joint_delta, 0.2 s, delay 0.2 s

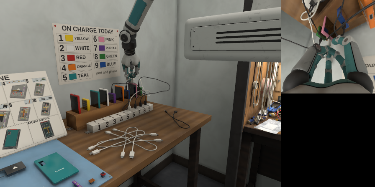R joints 13 57 76 -35 31 21, 748 -234 200, 25 -36 -90, 95 -6 29, 0, tips 0 -4 143, 29 -10 147, 4 6 144, -5 11 147, -10 0 147. Torso joints 851. Base. Camera -32 560 354, 65 -72 -23, -74 -67 -1

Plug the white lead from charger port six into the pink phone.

R507488534496462459500t500513491i500500500m492488491r506487492l513501492 B500500500
